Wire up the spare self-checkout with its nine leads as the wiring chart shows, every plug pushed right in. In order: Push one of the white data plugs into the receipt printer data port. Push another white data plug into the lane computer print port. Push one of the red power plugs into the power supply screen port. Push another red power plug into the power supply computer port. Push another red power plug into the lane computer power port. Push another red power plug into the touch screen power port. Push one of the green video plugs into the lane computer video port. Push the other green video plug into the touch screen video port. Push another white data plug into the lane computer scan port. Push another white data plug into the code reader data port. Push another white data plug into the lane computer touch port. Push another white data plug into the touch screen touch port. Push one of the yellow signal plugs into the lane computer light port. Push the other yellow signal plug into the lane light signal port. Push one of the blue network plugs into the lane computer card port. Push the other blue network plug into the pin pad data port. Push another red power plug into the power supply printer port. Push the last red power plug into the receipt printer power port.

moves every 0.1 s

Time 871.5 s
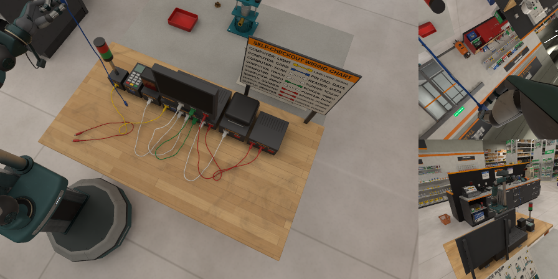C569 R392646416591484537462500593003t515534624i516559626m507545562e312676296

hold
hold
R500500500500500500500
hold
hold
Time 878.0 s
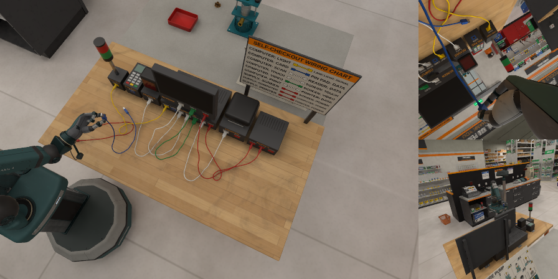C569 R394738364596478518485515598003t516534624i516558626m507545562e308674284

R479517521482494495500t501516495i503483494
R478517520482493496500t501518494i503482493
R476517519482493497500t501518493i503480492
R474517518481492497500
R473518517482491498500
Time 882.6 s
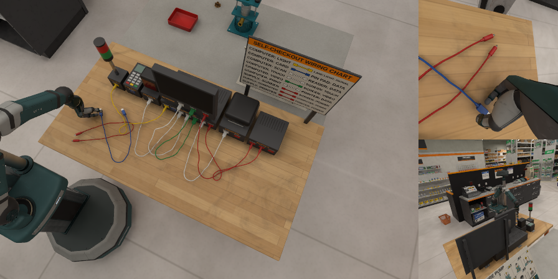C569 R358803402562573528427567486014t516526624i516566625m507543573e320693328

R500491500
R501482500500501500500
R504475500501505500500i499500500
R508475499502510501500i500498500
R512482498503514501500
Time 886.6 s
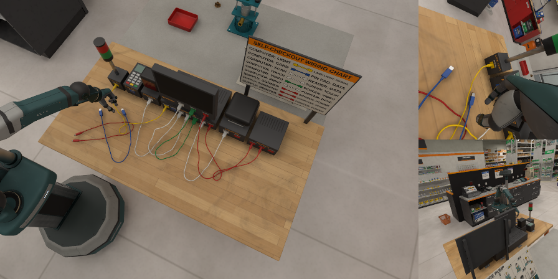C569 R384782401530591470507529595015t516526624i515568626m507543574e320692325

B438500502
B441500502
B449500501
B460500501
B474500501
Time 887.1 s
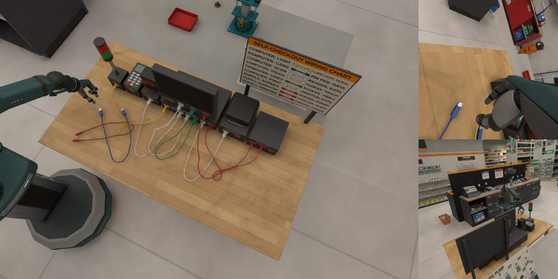C569 R360782413530591470507529595015t516526624i515568626m507543574e295692337

hold
hold
hold
R500500500
hold
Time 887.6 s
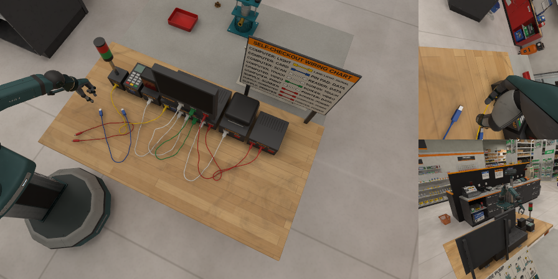C569 R359782414530591470507529596015t516526624i515568626m507543574e292692338

hold
hold
hold
R500500500
R503501498501503501500
R507502497502507501500
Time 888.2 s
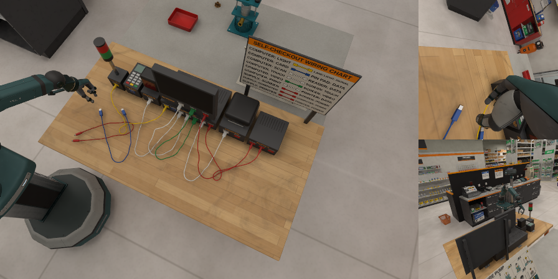C569 R360782413529591470509528596015t516526624i515568626m507543574e293693338

R511504495504511502500
R515506494506514502500
R518507492507517503500
R518507492507518503500
R519507492508518503500
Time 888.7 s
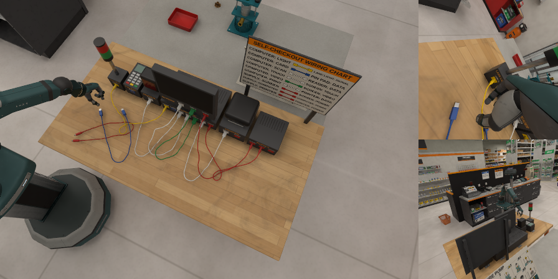C569 R367786410516595474534519592015t516526624i515568626m507543574e296694337

R519507491508517503500
R519507491508517503500
R519507491508517503500
R518507490508517503500
R519507490509517503500
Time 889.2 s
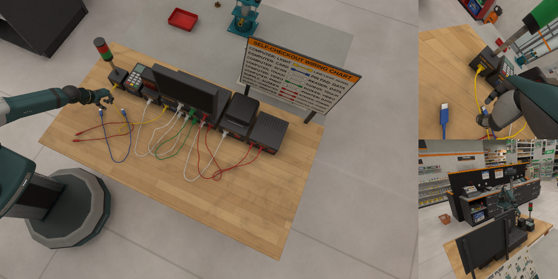C569 R376790406504599485560509579015t516526624i515568626m507543574e300696335

R519508490509517503500
R519508490509517503500
R518508490509517503500
R518507490509517503500
R518507490509516503500
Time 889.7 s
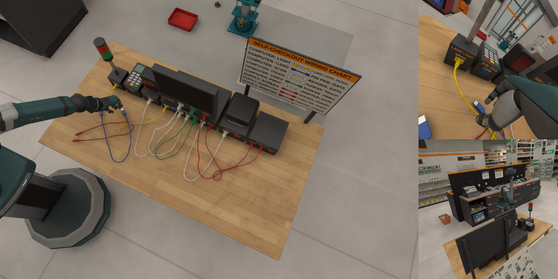C569 R385794402496600501581502558015t516526624i515568626m507543574e305698334

R517507491509515502500
R513506493507511502500
R508504494504507501500
R505501496502504500500
hold
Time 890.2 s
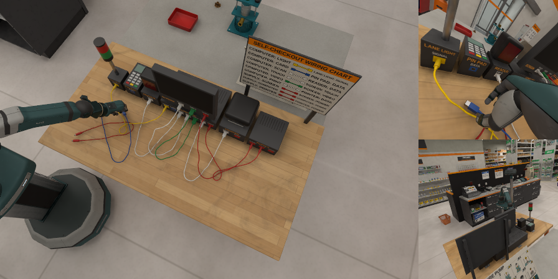C569 R390796400495599511589500545015t516526624i515568626m507543574e308699333

R500500500500500500500
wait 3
R502505504499498499500
R503511508497495498500
R504516509497494498500
R504516507497495498500
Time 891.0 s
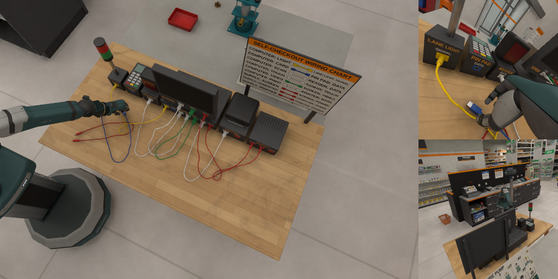C569 R391800402496600508586500550015t516526624i515568626m507543574e310703335

R502515504
R500513502
R499508500500500500500
hold
hold
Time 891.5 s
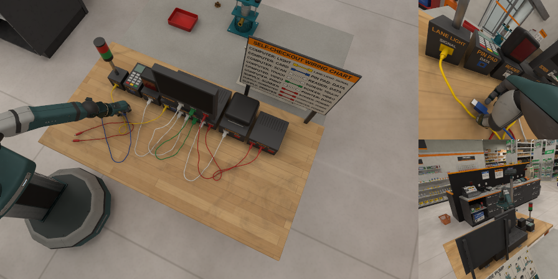C569 R392805403496600506585500553015t516526624i515568626m507543574e311706337

R500501500t499487500i500511500
Rt499481500i500514500
Rt499480500
Rt499484499
hold
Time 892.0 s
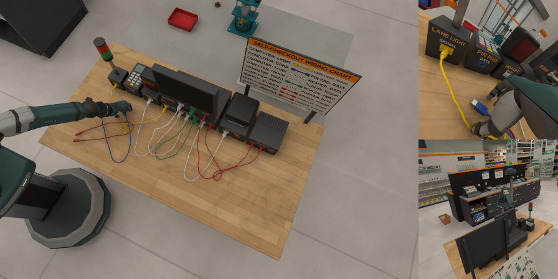C569 R392805403496600506585500552041t516507624i515582626m507543574e312706337

Rt499494499
Rt499498500
Rt499500500
Rt498502501
Rt498503501
Rt498504501
Rt498505500
Rt498505500
Rt497505500
Rt498504500
Rt498504500
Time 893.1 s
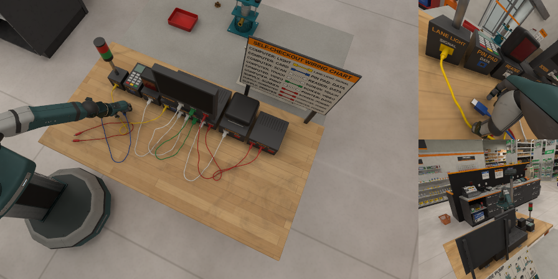C569 R392805403496600506585500552037t515511625i515582626m507543574e312706337

Rt498504499
R501498500
R501493500
R500491500
Rt500498501
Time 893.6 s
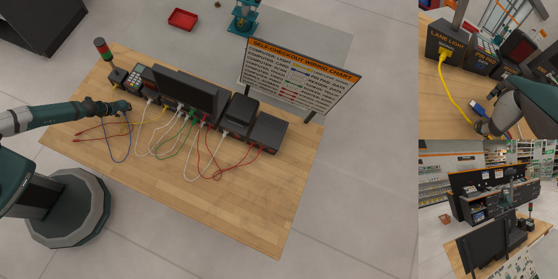C569 R392803403496600506585500552033t513514624i515582626m507543574e311705336

Rt501498501
hold
Rt501499500
Rt501512500i500489500
hold
Ri500488500
Rt500503499i500495499
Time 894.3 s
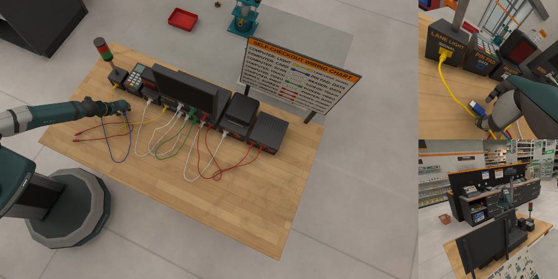C569 R392803403496600506585500552020t515523625i515572626m507543574e311705336

Rt500507498i501491498m500500498
Rt500500499i500497499m499500500
Rt501504499i501493499m500500499
Rt501507499i501491498m500500497
Rt501510498i502490497
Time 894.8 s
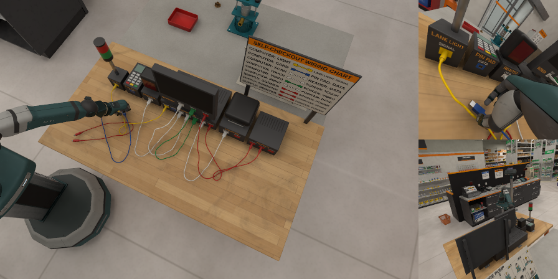C569 R392803403496600506585500552010t516528623i516562624m506543573e311705336

Rt499498501i499503501m500500502
Rt499494502i499510503m500500502
Ri498510503m500500502
Rm500500501
hold
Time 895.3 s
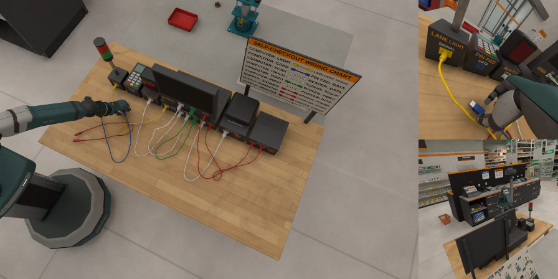C569 R392803403496600506585500552015t515526624i515568626m507543574e311705336

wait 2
R498503499
R497506498
R497508498
R499508499
R500506499
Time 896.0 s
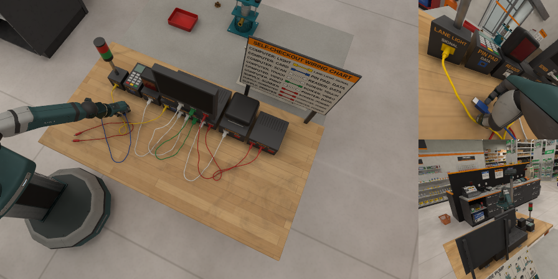C569 R391805403496600506585500552015t515525625i515568626m507543574e311705336

hold
hold
R500503500t499506500i500494500
R500502500
Ri500494500
Rt500505500i501493500
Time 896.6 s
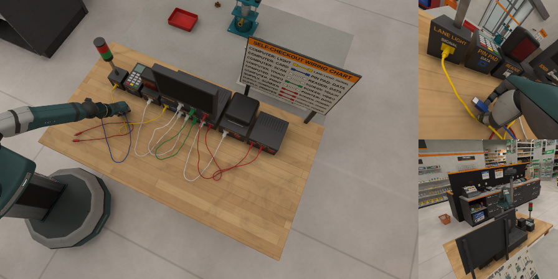C569 R391805403496600506585500552007t515531625i515563626m507543574e311705336

Rt500505500i501493500
Ri501492500
Rt500502499i501495498
Rt500508498i502490497m500500499
R499503499501502501500t500513496i502486495m500500497
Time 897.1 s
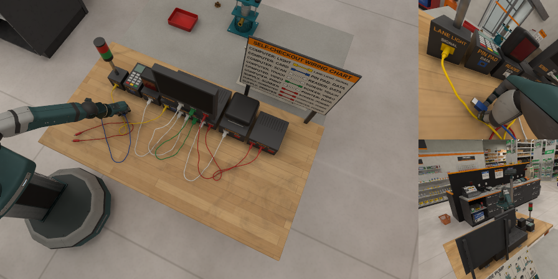C569 R391805403497600506585500552003t516532625i516558626m507543574e311705336

R500503499503506502500t500514496i502485495
R500503498506510503500t501514496m500500497
R500503497508513504500m500500497
R500503497510515505500m500500497
R500503497511515505500
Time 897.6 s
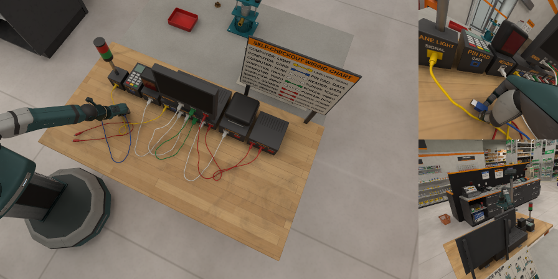C569 R391805402493598519593499537002t513534624i516558626m507543569e311704335

R499503497512515504500m500500497
R499504497513515503500
R499504498514515503500
R499505498514514503500m500500497
R499505498515514502500
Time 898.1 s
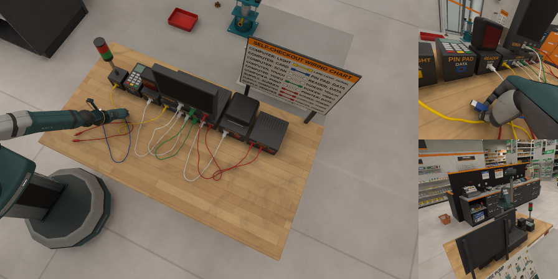C569 R391805402496591542599500511002t513534624i516558626m507544566e310703334

R498505497515513501500
R498506497516512500500m500501498
R498506498516511500500
R499506498515510499500
R499505498513508499500
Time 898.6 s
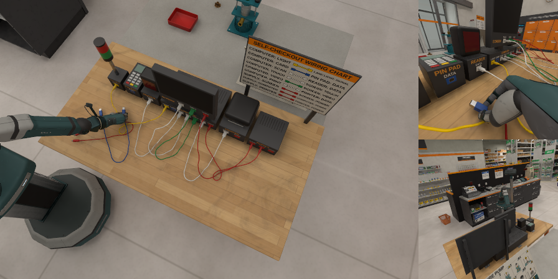C569 R391805402507576565600500490003t515534625i516558626m507545563e310702334

R499505498512507499500
R499505498512506498500
R499505498511505498500
R499505499511505498500
R499505499512505498500
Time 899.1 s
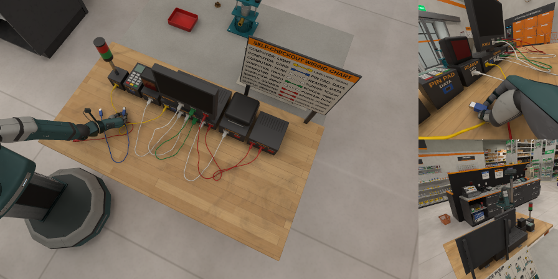C569 R391806401516560578598500480003t516534625i516558626m507545563e312705335

R499505498513505497500
R499504498512504497500
R499504499509503498500
hold
R500502500
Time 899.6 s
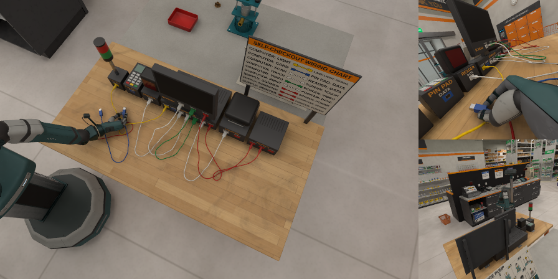C569 R390806401522545586597500475003t516533625i516558626m507545563e315709336

R500502500500500500500
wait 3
Rt500513496
Rt500509498i502490497m500500502
Rt499503499i500498499m500500504
Rt499498499i499504499m500498508
Ri499504499m499499509
